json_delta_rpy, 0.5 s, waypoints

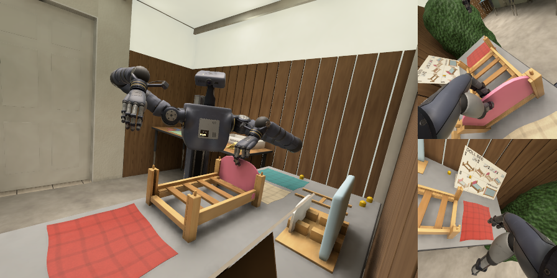R 443 -360 293, 0 0 -100, 100 0 0, 96, tips 15 -12 123, 21 106 124, 4 106 125, -13 107 122, -28 104 102. L 409 89 159, 1 -4 -100, -45 89 -4, 1, tips 16 -38 124, 21 -55 125, 6 -54 125, -10 -43 56, -22 -42 51. Base. Camera 1195 -282 390, -95 26 -16, 24 96 13

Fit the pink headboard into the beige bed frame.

{"right": {"position": {"x": -0.1, "y": -0.1, "z": -0.3}}, "left": {"position": {"x": -0.3, "y": 0.0, "z": -3.4}, "grip": 0.00, "thumb": {"thumb_x": 5.0, "thumb_y": -39.8, "thumb_z": -23.0}, "index": {"index_x": -2.2, "index_y": 21.0, "index_z": -10.2}, "middle": {"middle_x": -1.7, "middle_y": 19.3, "middle_z": -11.4}, "ring": {"ring_x": -0.3, "ring_y": 0.5, "ring_z": -0.2}, "little": {"little_x": 0.5, "little_y": 0.4, "little_z": 0.3}}}
